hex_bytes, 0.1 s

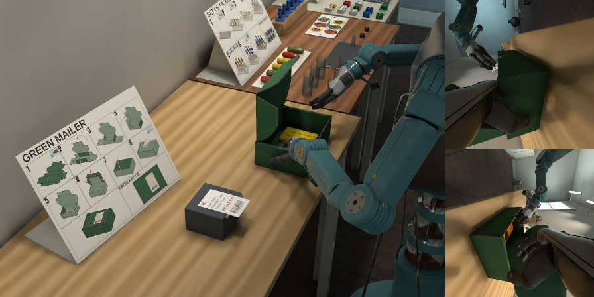R 294 953 1691, -68 70 22, -43 -13 -89, 31, tips 14 23 124, 22 70 125, 4 70 125. L 152 1018 1481, -67 64 37, -43 7 -90, 9, tips 15 -34 124, 21 -58 125, 4 -59 125. Base. Camera 1912, 0 55 83, 100 0 0

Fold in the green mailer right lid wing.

79176480179C91289DACF8008008008008008008008008008227FF820800800800FFF80C7807CE7FA85A7D680382D7E6800800800
